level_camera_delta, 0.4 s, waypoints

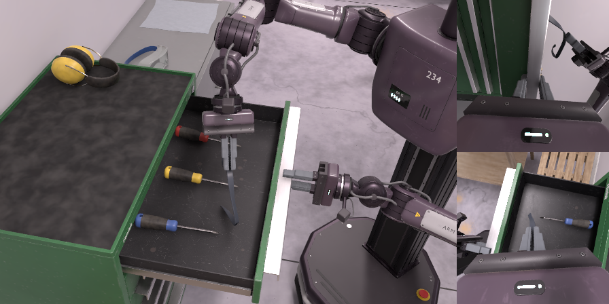R 21 710 739, 6 87 -50, -99 0 -12, 4. L 169 816 800, -98 0 19, 0 -100 0, 24. Camera 880, 2 67 74, 100 -3 0

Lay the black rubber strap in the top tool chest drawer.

R499579505500500500497 L500500499500500500476
